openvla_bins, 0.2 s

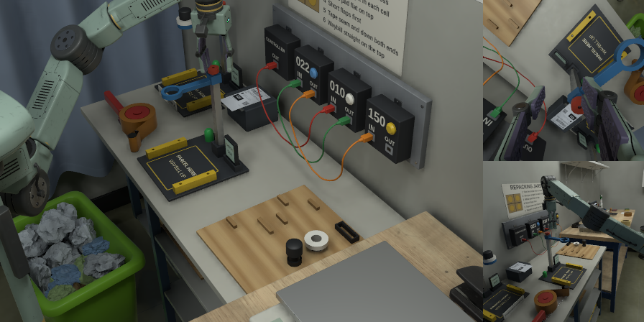R -60 -242 1757, 10 79 60, -95 -10 28, 51. Camera 1165, -6 -80 -60

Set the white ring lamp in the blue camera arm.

141 157 112 117 87 104 141
